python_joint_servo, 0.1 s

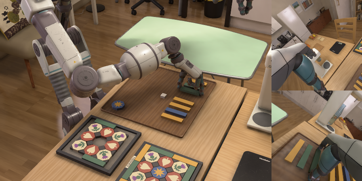R joints 76 4 -81 95 19 -81 64, 613 283 31, 0 0 -100, 93 36 0, 66, tips 21 -1 154, 22 117 156, 9 54 85. L joints 93 49 -31 106 58 -105 33, 741 325 499, 0 0 -100, -100 0 0, 119, tips 22 14 152, 30 -130 154, 6 -130 154. Torso joints 465. Camera 1594 -889 1135, -62 52 -59, 65 76 -1
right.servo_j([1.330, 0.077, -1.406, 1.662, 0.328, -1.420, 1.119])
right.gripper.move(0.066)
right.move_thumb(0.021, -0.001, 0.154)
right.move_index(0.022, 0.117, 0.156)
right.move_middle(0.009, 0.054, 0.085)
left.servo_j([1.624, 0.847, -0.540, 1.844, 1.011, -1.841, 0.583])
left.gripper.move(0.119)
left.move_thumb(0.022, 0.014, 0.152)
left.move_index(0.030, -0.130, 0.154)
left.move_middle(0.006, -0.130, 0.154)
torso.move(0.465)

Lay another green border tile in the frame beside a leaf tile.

right.servo_j([1.359, 0.113, -1.398, 1.707, 0.375, -1.413, 1.081])
right.gripper.move(0.051)
right.move_thumb(0.021, 0.004, 0.155)
right.move_index(0.022, 0.112, 0.157)
right.move_middle(0.009, 0.054, 0.081)
left.servo_j([1.628, 0.846, -0.541, 1.843, 1.011, -1.843, 0.583])
